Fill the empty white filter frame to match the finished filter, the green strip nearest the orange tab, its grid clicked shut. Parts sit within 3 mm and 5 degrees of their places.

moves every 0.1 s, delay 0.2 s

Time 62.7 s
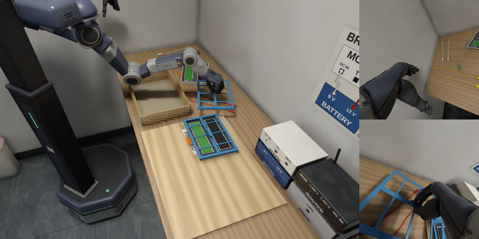C543 R546678499510599504599491490007t514536624i524557626m506558625r490543556l478542551e442655500 L405612594500600500454500411096t515512623i521394624m504394625r487393622l472396602e381627539

R489500551
R485502549
R482506547
R481507538
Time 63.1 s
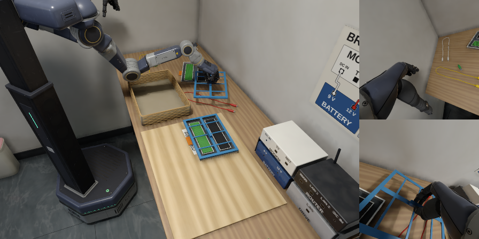C543 R543679522510599504599491487007t514536624i524557626m506558625r490543556l478542551e438654507 L405612594500600500454500411096t515512623i521394624m504394625r487393622l472396602e381627539

R483506526
R488505514
R493502506
R497500502
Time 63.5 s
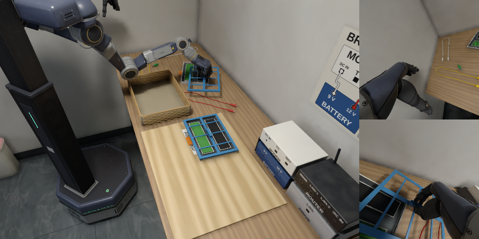C543 R536682539510599504599491487007t514536624i524557626m506558625r490543556l478542551e434654511 L405612594500600500454500411096t515512623i521394624m504394625r487393622l472396602e381627539

hold
hold
R499498499500501500500
hold
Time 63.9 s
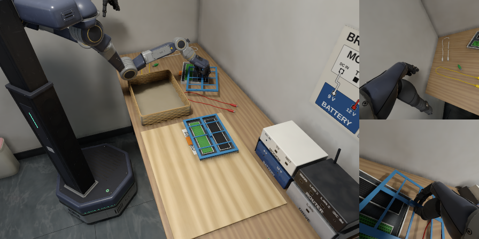C543 R534683541510599504599491487007t514536624i524557626m506558625r490543556l478542551e433654511 L405612594500600500454500411096t515512623i521394624m504394625r487393622l472396602e381627538

hold
hold
R494500512
R490502526
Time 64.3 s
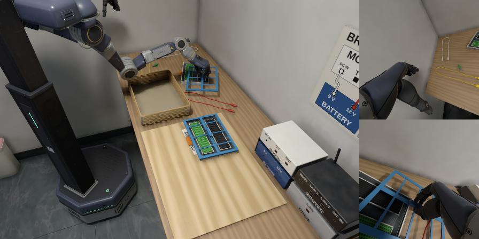C543 R534682541509599504599491486007t514536624i524557626m506558625r490543556l478542551e433654511 L405612594500600500454500411096t515512623i521394624m504394625r487393622l472396602e381627539

R486504539500499499500
R483505545
R482505546
R484505542
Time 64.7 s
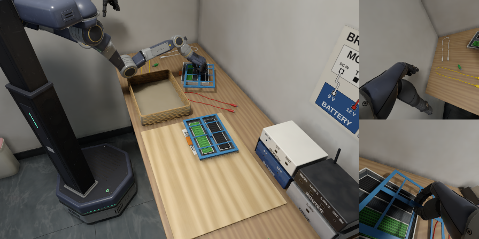C543 R530684553510599504599491487007t514536624i524557626m506558625r490543556l478542551e432653514 L405612594500600500454500411096t515512623i521394624m504394625r487393622l472396602e381627539

R489505531501500499500
R493505519
R497506509
R500505505
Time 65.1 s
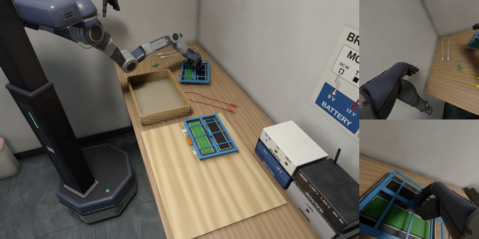C543 R525687570511599505599490487007t514536624i524557626m506558625r490543556l478542551e432649519 L405612594500600500454500411096t515512623i521394624m504394625r487393622l472396602e381627538

R502503504
R504500504
R503500503500500501500
R502501502499500502500
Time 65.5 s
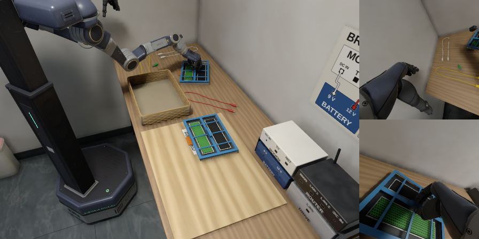C543 R525690572511599505599490487007t514536624i524557626m506558625r490543556l478542551e433647521 L405612594500600500454500411096t515512623i521394624m504394625r487393622l472396602e381627538

R501502500498500502500
R500502499498500502500
R499501499499500502500
hold
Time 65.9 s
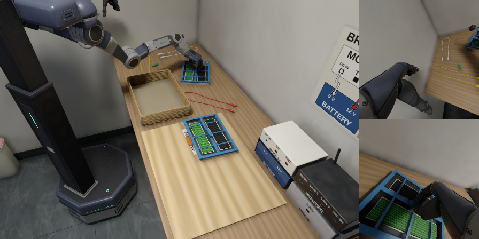C543 R527691573508600503599493487007t514536624i524557626m506558625r490543556l478542551e436645522 L405612594500600500454500411096t515512623i521394624m504394625r487393622l472396602e381627538

hold
hold
R498501500
R499503500
R499503499
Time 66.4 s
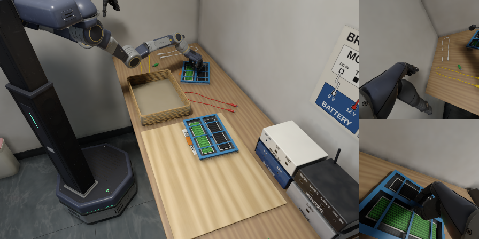C543 R527691573506600502599494487007t514536624i524557626m506558625r490543556l478542551e437644523 L405612594500600500454500411096t515512623i521394624m504394625r487393622l472396602e381627538

R499504499
R499504499
hold
R499501499
R498498499
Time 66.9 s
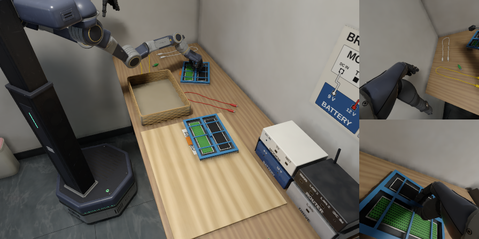C543 R527692573507600502599494487007t514536624i524557626m506558625r490543556l478542551e437644523 L404611594500600500454500411096t515512623i521394624m504394625r487393622l472396602e381627538

R498495500
R499493500
R499493499
hold
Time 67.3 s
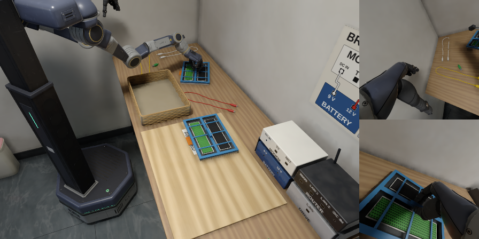C543 R527691573506600502599494487007t514536624i524557626m506558625r490543556l478542551e437644523 L405612594500600500454500411096t515512623i521394624m504394625r487393622l472396602e381627538

hold
hold
R499498500
hold
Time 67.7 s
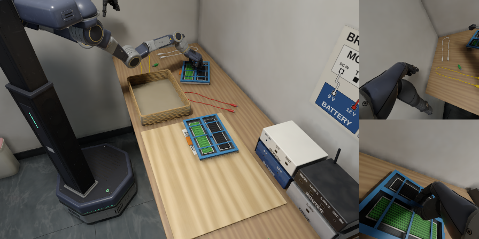C543 R527690573506600502599494487007t514536624i524557626m506558625r490543556l478542551e437644523 L405611594500600500454500411096t515512623i521394624m504394625r487393622l472396602e381627538

hold
R498499499
R498501499
R499502499
R499501499t503516495i498490497m500493497
Rt501505499i500497499m500498499
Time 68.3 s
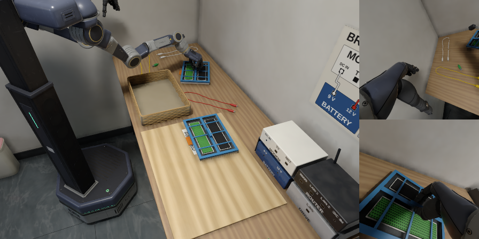C543 R526691573506600502599494487007t514536624i524557626m506558625r490543556l478542551e437644523 L405612594500600500454500411096t515512623i521394624m504394625r487393622l472396602e381627538

R498499500t500499500i500501500m500501500
Rt500498500i500502500m500502500
Rt500497500i499503500m500503500
Rt500496500i500505500m500504500
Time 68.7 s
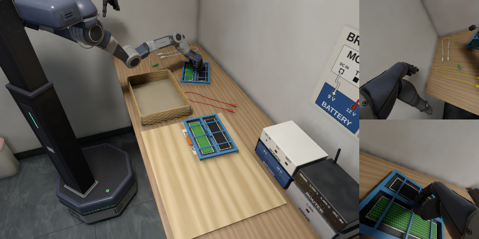C543 R527691573506600502599494487009t514534625i524558626m506559625r490543556l478542551e437644523 L405612594500600500454500411096t515512623i521394624m504394625r487393622l472396602e381627538

Rt500494499i500508499m500507500r500499502l500499501
Ri500506499m500505500r500498506l501498505
Rt501497500r500499504l500499504
Rr500497504l500499503
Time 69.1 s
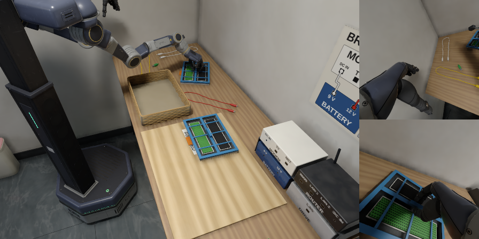C543 R526691573506600502599494487019t514530624i524563626m506564625r490543556l478541551e437644523 L405612594500600500454500411096t515512623i521394624m504394625r487393622l472396602e381627538

R499496499t501495500i500505500m500505500r500499505l501498503
R499485499t500494500i500506500m500506500
R497472498t500496500i500504500m500504500l501499502
R494461492t500490500i500510500m500510500r500500502l500500501
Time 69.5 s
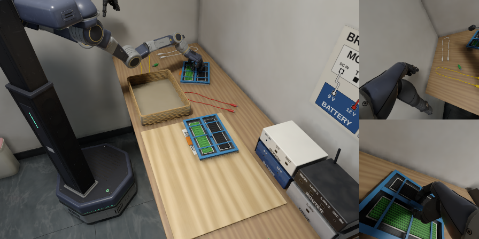C543 R527691573506600502599494487027t515526624i523567625m506567625r490540562l478539556e437644523 L405612594500600500454500411096t515512623i521394624m504394625r487393622l472396602e381627538

R490456485t500495500i500505500m500505500r500500501l500501501
R485458477t500489500i500511500m500511500
R482465473t500497500i500503500m500503500l500501501
R485475476t500490500i500510500m500510500
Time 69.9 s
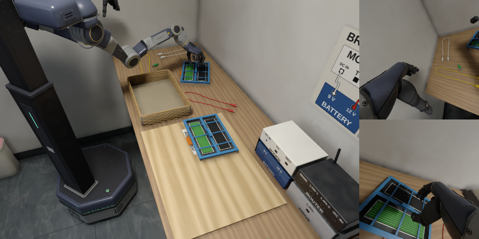C543 R525676570507600503599494487046t515517624i523577625m506577625r490540566l479538558e434645523 L405612594500600500454500411096t515512623i521394624m504394625r487393622l472396602e381627538

R489484483t500497500i500503500m500503500
R494491490t500492500i500507500m500507500
R497495496
R498498499t500496500i500503500
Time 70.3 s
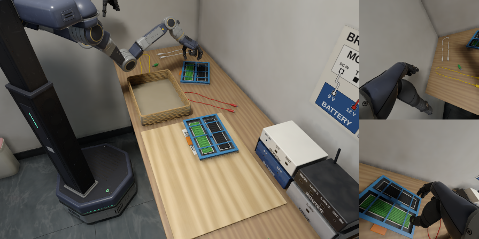C543 R519664560507600503599494487062t515509624i523586625m506586625r490540566l478539559e431648521 L404611594500600500454500411096t515512623i521394624m504394625r487393622l472396602e381627538

hold
hold
hold
hold
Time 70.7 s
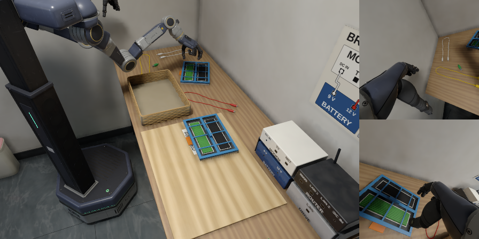C543 R518664560506600502599494487070t515504624i524589625m506589625r490540566l478539559e430649521 L405612594500600500454500411096t515512623i521394624m504394625r487393622l472396602e381627538

hold
hold
hold
hold
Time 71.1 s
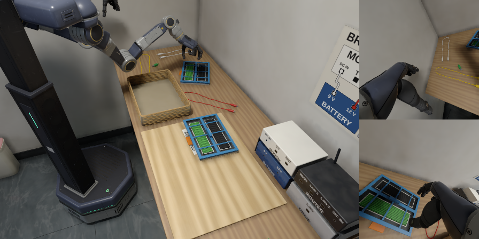C543 R518664560506600502599494487070t515504624i524589625m506589625r490540566l478539559e430649521 L405612594500600500454500411096t515512623i521394624m504394625r487393622l472396602e381627538

hold
hold
hold
hold
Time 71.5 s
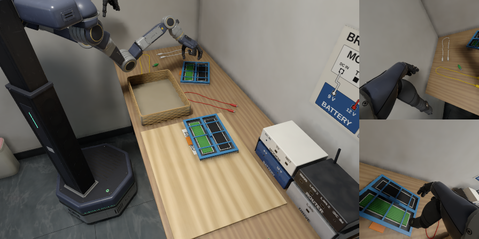C543 R518664560506600502599494487070t515504624i524589625m506589625r490540566l478539559e430649521 L405612594500600500454500411096t515512623i521394624m504394625r487393622l472396602e381627538

done
